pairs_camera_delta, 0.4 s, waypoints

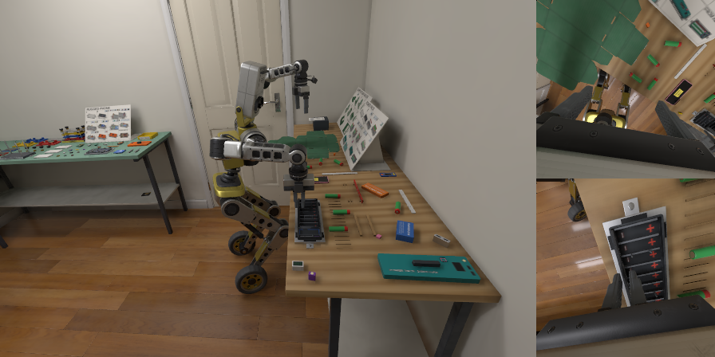R 122 99 1003, 8 88 46, 99 -3 -13, 14. L 180 -373 1382, 9 88 46, 25 43 -87, 110. Base. Camera 612, -9 -88 -46

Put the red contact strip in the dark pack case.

R: position x=+71 y=-53 z=+18 rotation rx=+0.0 ry=+0.0 rz=+0.1 grip=+8 | L: position x=+0 y=+0 z=+0 | base forward=+0 left=+0 turn_left=+0.0
